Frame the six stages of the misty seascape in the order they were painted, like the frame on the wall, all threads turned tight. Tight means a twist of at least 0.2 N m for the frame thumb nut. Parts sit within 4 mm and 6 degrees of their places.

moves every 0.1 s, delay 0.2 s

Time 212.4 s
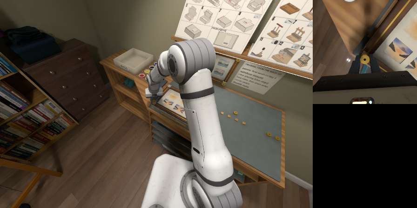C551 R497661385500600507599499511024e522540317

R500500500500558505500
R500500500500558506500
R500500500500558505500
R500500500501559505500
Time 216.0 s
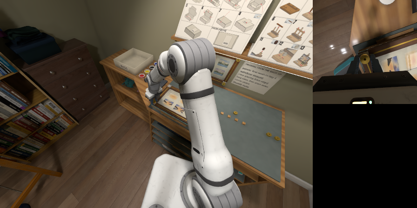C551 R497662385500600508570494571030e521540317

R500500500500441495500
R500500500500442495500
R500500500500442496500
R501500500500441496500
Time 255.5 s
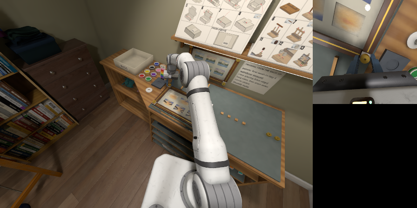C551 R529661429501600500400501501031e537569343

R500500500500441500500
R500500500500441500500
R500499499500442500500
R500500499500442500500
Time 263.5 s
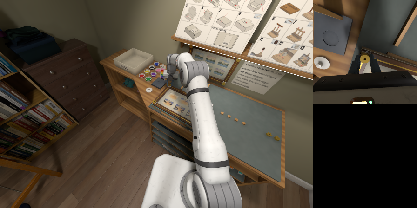C551 R529661429501600500598499481025e537569343

R500500500500504500500
R500500500500525500500
R500500500500547500500
R500500500500557500500
R500500500501558500500
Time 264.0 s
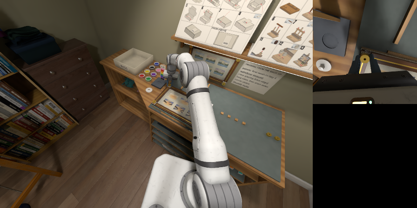C551 R529661429501600499594499466024e537570343

R501500500501558500500
R501500499500559500500
R501500499500559500500
R501500499500559500500
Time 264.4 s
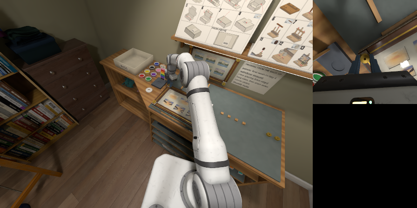C551 R529661429501600500535500406024e537569343

R501500499500559500500
R501500499500558500500
R501500499500558500500
R501500499500559500500
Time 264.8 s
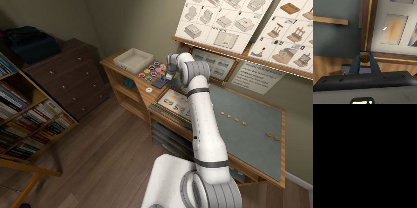C551 R529661429501600500449500414024e537569343

R500500499500559500500
R500500499500559500500
R500500499500559500500
R500500499500558500500
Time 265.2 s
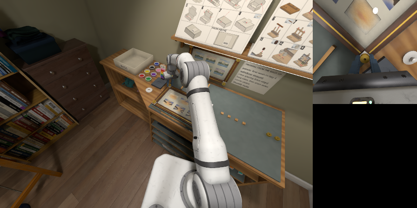C551 R529661429501600500401501485024e537569343

R500500499500558500500
R500500499500559500500
R500500499500559500500
R500500499500558500500
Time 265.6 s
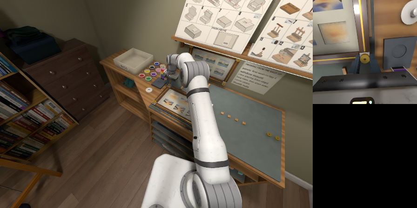C551 R529661429501600500426501567024e537569343

R500500499500558500500
R500500499500559500500
R500500499500559500500
R500500499500559500500
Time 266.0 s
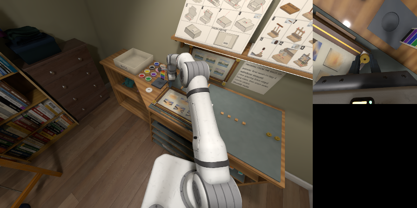C551 R529661429501600500504500600024e537569343

R500500499500559500500
R500500500500555500500
R500500500500534500500
R500500500500512500500
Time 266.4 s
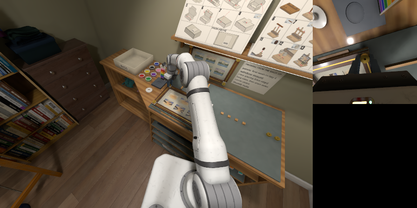C551 R529661429501600500581500559024e537569343

hold
hold
R500500500500500500510
R500500500500500500507
hold
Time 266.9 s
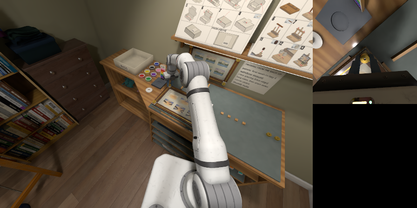C551 R529661429501600500595500532024e537569343

hold
R500500500500496500500
R500500499500478500500
R500499499500459500500
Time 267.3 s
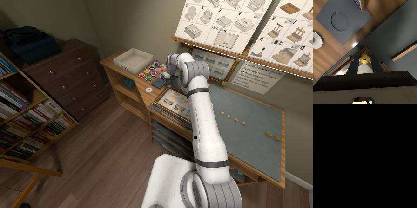C551 R529662429501600500594500533031e537570343

R500499500500450500500
R500500500500448500500
R500500500500448500500
R500499500500448500500
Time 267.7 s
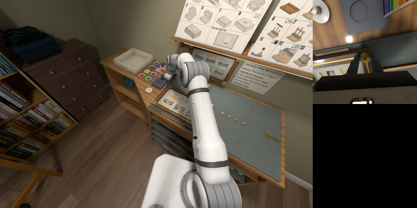C551 R529662429501600500558500581031e537569343

R500499500500448500500
R500500500500449500500
R500500500500449500500
R500500500500448500500
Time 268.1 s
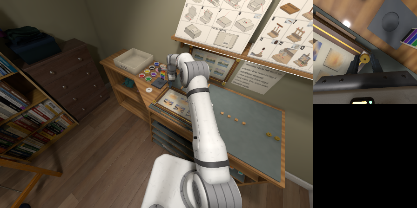C551 R529661429501600500484500599031e537569343

R500500499500448500500
R500500499500448500500
R500499500500448500500
R500499500499448500500
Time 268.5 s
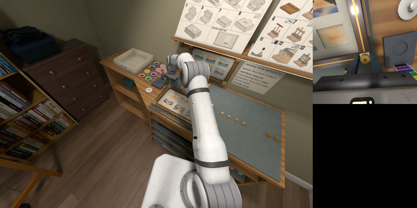C551 R529662429501600500419501558031e537569343

R500500500499448500500
R500500500500452500484
R500500500500470500500
hold
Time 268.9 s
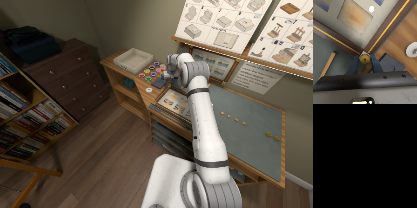C551 R529662429501600499401501484031e537570343

hold
R500500500500504500500
R500500500500524500500
R500500500500545500500
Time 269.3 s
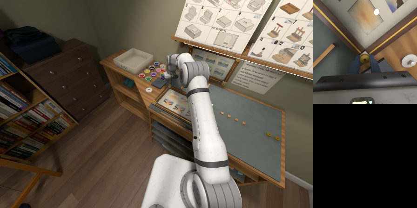C551 R529662429501600499405500468024e537570343

R500500500500555500500
R500500500500557500500
R500500500500557500500
R500500500500556500500
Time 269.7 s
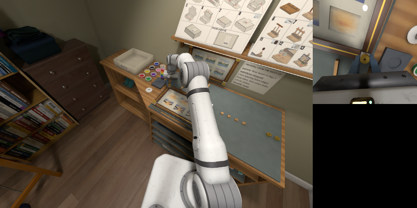C551 R529662429500600499406501533024e537570343

R500500500500556500500
R500500499500557500500
R500500499500557500500
R500500499500554500500
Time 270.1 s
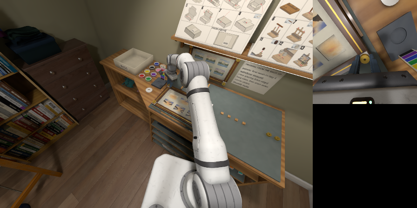C551 R529662429500600500463500593024e537570343

R501500499500543500500
R500500499500530500500
R500500499500522500500
R500500499500518500500
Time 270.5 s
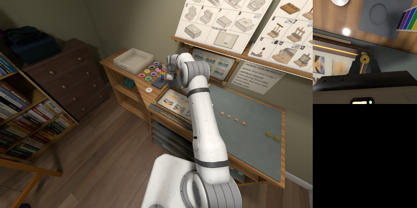C551 R529662429500600500532500595024e537569343

R500500499499517500500
R500500499499516500500
R500500500500510500500
hold
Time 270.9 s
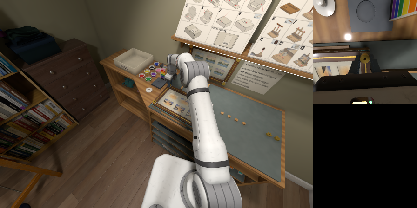C551 R529662429500600500556500583025e537569343

hold
R500499500500506500500
R500499500500511500500
R500499500500508500500
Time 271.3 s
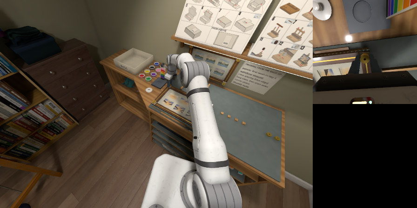C551 R529662429500600500562500579025e537569343

hold
hold
R500500500500500500510
hold
R500499500
